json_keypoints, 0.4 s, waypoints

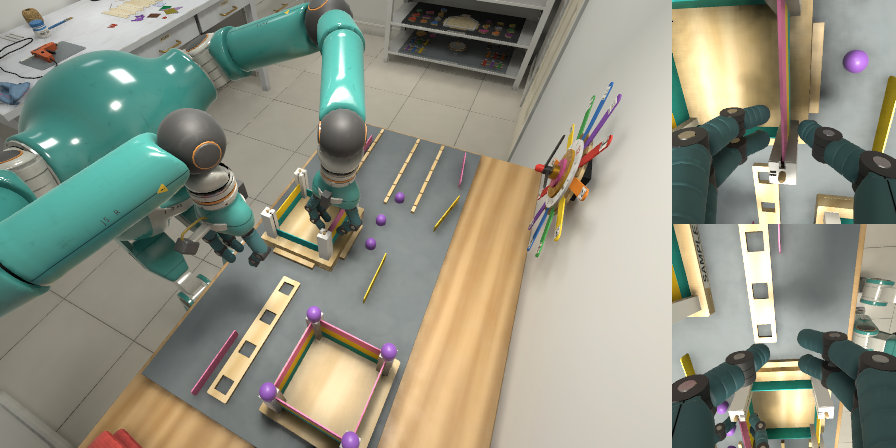R 470 -116 173, 0 0 -100, -100 -8 0, 22, tips 0 -20 146, 12 19 146, -12 19 146. L 534 59 103, -11 0 -99, 99 1 -11, 22, tips 0 20 145, 12 -19 146, -12 -19 147. Camera 774 -295 651, -34 51 -79, 85 52 -3
{"right": {"points": [469.2, -116.1, 293.3, 490.5, -114.2, 173.4, 449.0, -117.7, 173.2], "thumb": [0.0, -20.0, 145.7], "index": [11.5, 18.7, 146.4], "middle": [-11.5, 18.9, 146.3]}, "left": {"points": [547.3, 58.7, 221.8, 554.6, 59.0, 100.2, 513.2, 58.7, 104.9], "thumb": [0.0, 19.8, 145.1], "index": [11.5, -19.1, 146.3], "middle": [-11.5, -19.0, 146.6]}}

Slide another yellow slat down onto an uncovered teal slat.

{"right": {"points": [480.9, -106.6, 294.0, 502.3, -104.7, 174.1, 460.4, -108.1, 173.9], "thumb": [0.0, -20.4, 145.5], "index": [11.5, 18.2, 146.4], "middle": [-11.5, 18.4, 146.2]}, "left": {"points": [553.1, 69.4, 265.5, 563.1, 69.4, 144.0, 521.1, 69.4, 147.9], "thumb": [0.0, 20.1, 145.1], "index": [11.5, -19.3, 146.3], "middle": [-11.5, -19.4, 146.6]}}
